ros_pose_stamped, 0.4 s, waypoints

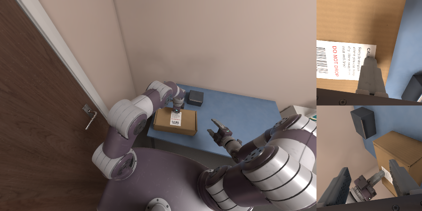R 399 -228 1002, 80 42 -43, -48 1 -88, 70. L 503 -1 913, 6 -5 -100, 100 0 6, 0. Base. Camera 11 16 1683, 55 14 -82, 24 -97 0
right_pose: {position: {x: 0.3989, y: -0.2278, z: 1.0023}, orientation: {x: -0.669, y: 0.517, z: -0.219, w: 0.486}}
right_gripper: {position: 0.0704}
left_pose: {position: {x: 0.5030, y: -0.0013, z: 0.9126}, orientation: {x: 0.709, y: 0.704, z: 0.003, w: 0.039}}
left_gripper: {position: 0.0000}
base: {forward: 0.0000, left: 0.0000, turn_left: 0.000}

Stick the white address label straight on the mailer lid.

right_pose: {position: {x: 0.4171, y: -0.2673, z: 1.0045}, orientation: {x: -0.670, y: 0.543, z: -0.215, w: 0.458}}
left_pose: {position: {x: 0.5027, y: -0.0012, z: 0.9099}, orientation: {x: 0.709, y: 0.705, z: 0.002, w: 0.039}}
left_gripper: {position: 0.0034}
base: {forward: 0.0001, left: 0.0000, turn_left: 0.000}
